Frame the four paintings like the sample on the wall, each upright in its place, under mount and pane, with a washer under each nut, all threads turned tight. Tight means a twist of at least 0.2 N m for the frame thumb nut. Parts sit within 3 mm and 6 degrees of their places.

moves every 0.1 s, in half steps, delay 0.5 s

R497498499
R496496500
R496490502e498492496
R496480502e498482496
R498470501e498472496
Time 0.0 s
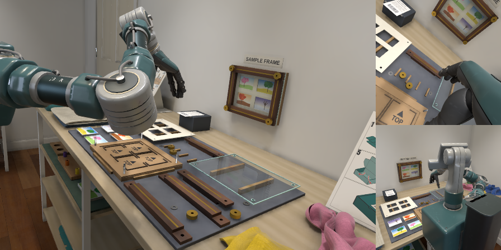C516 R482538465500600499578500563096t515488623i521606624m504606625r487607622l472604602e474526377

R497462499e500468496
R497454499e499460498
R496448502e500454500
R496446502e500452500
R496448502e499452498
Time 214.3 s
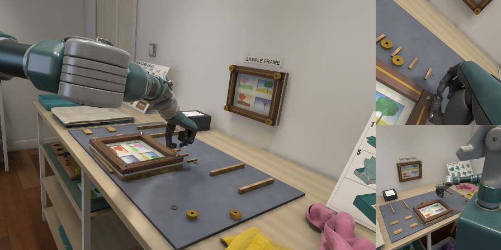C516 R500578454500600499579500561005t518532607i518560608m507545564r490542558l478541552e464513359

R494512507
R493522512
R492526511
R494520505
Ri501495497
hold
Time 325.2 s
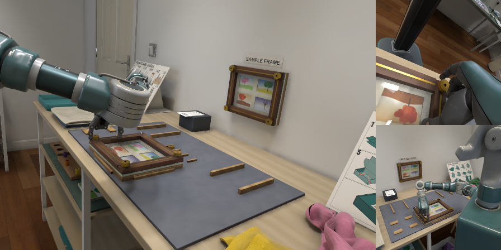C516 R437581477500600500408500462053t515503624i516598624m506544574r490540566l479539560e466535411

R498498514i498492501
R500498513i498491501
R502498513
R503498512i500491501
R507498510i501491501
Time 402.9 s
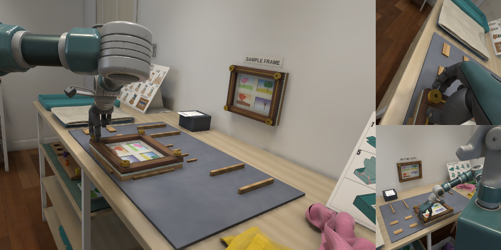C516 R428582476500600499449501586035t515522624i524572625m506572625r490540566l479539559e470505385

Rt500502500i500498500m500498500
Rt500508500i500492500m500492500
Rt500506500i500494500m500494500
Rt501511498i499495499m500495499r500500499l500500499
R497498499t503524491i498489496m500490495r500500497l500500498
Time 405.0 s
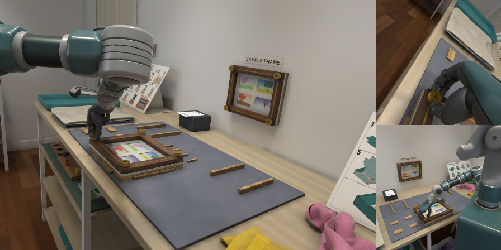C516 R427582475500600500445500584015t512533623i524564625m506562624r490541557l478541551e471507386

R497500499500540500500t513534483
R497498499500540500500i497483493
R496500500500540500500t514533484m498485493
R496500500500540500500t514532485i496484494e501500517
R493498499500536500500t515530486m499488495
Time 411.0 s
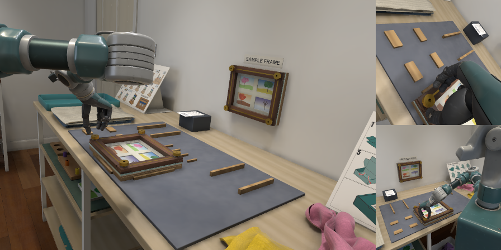C516 R427575476500600499538501593038t515520624i524573625m506573625r490540566l479539559e471508392

R501500502502440499500
R498500501500440500500
R498498501500440500500
R498498501500446500500
R497500499500458500500e500498520
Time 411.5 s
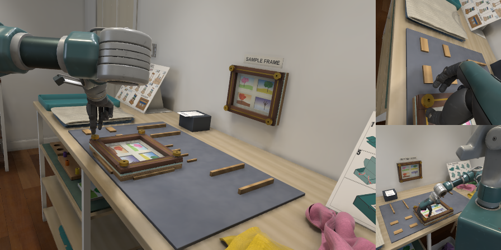C516 R427575476500600499485501599038t515520624i524573625m506573625r490540566l479539559e470507383

R496498500502474499500
R496498500502488499500
hold
hold
hold
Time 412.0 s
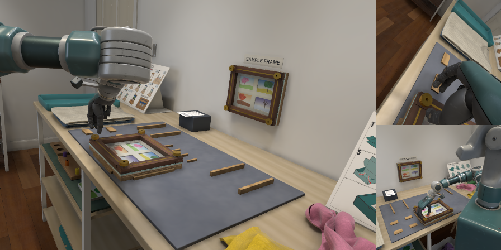C516 R428575477500600500438500579038t515520624i524573625m506573625r490540566l479539559e471507385

hold
R498500496
hold
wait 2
R495514498499500498500
R492528497t500505500i500498500m500497499r500500499
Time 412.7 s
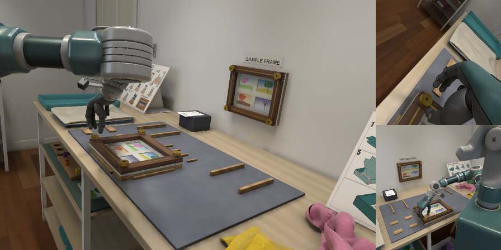C516 R428575477500600501429500571038t515520624i524573625m506573625r490540566l479539559e471507387

R492534497t500501500i500499500m500499500r499500500
R495528498t500505500i500498500m500497500r500500499
R497516499500500500500t499498500i500500501m500501500r500500501
R497504499m500501500
Ri500501500
hold
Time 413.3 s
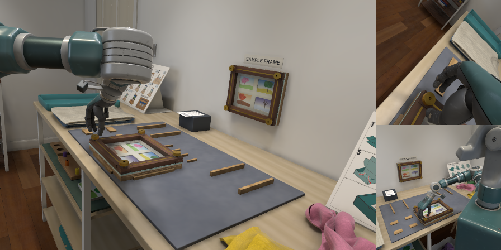C516 R427578476500600500429500571036t515522624i524573625m506573625r490540566l479539559e471507387

hold
Rt500500501
hold
hold
hold
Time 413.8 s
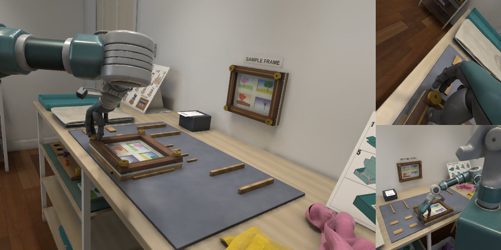C516 R427582476500600500429500571036t515521624i524572626m506572625r490540566l479539559e471509388

R497498499
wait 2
Rt500507499i500494500m500495500
Rt500512499i500489500m500489500
Rt500506500i500494500m500494500
Rt501511497i499495498m500496498r500500498l500500499
Rt503526490i498488496m499490495r500500497l500500498
Rt505540480i497480493m499483492r500500497l501500497
Rt506539479i497479492m499484492r500500497
Rt505537482m499485494r500500497l501501497
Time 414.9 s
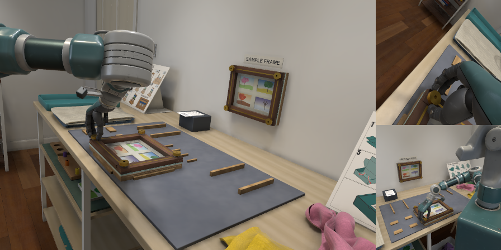C516 R427581476500600500429500571021t515529624i524565626m506565625r490540566l479539559e471509388

Rt506538481i498478492r500500497
Rt506539479i498477491m500484493r500500497l500500498
R496498502t506537481i498479492m501486493r500500497l500500498
R496498500500508500500t505533484i497482493m501489494l500500498
R495498498500522500500t504531487i497483494m500490496r500501498l500501498
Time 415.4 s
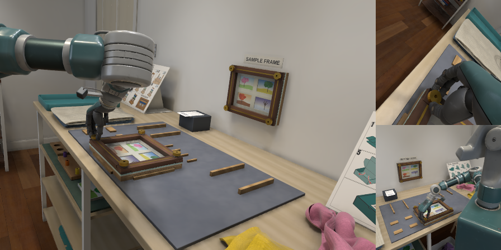C516 R427582476500600500430500571015t515533623i523565625m506561623r490540563l479539556e471509388

R495498498500532500500t503529488i497485495m499491496
R495498498500536500500t504527489m499491496r499501498l500501499
R496500500500538500500t505526490i497487496r499501499l500501499
R496500500500538500500t507524491i497488496m500491496e499494489
R497500499500536500500r500502499
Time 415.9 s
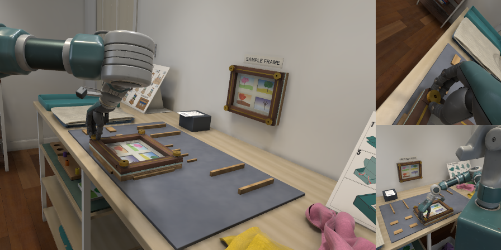C516 R428582476500600500432500574015t515533624i525564625m506561624r491540558l479540553e471508388

R497500499500536500500t510524491i498490496
R497500499500538500500t511525491
R497500499500538500500t512526490i498489496m499489495
R495498498500538500500t513527489i497487496
R495498498500538500500i497486495
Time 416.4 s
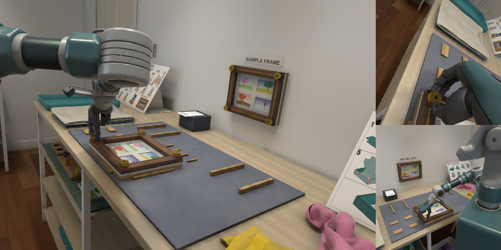C516 R427581476500600500459500591015t510532623i524562625m506562624r490541557l478541551e471508385

R494498501500530500500t515526489i497485495
R493498499500518500500t516525489
R490498498t516524490m500495498
hold
hold
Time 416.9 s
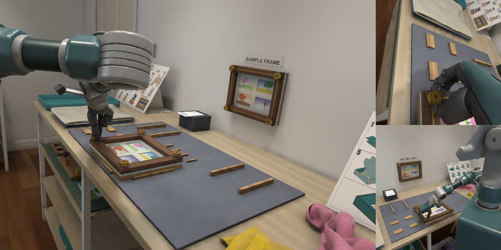C516 R427581476500600500489500599013t507534623i524564625m506561623r490543556l478541551e471509384

R488498499498512501500t516522491m500496499
R487498500498528501500t516521492i497486495m500497499
R484498499500536500500t517521492e501500526
R482498500500536500500t517520492m500499499
R483498501500536500500t508520493i498488496m500495498
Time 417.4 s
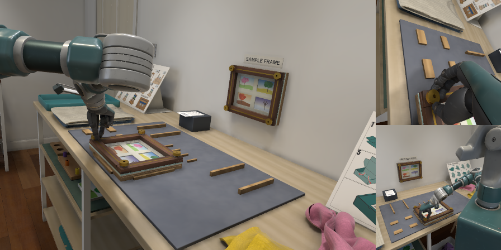C516 R428582476500600500501500600011t509535622i524564625m506558622r490543556l478541551e471510385

R481498502501536502500t509519494i498488497m500495499
R483498501501536502500
R485498501498536501500t512517495
R485498501498536501500t513514497i498491498m500496499
R485498501498536501500t514509499i498493498m500498499
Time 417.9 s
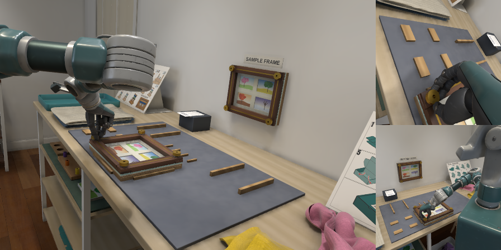C516 R428582476500600500526500597009t507536622i524563625m506557622r490543556l478541551e471510389

R487498500500536500500t514505500i499495499m500499500e495502545
R487500502498534501500t515503501i499496499m501500500e496500542
R487500502498522501500t514502501i499497499r500500501l500500501e498498528
Rt512503501i499498499m500499500r500499502l500500502
Rt511502501i499499500m500498500r500499503l501499503
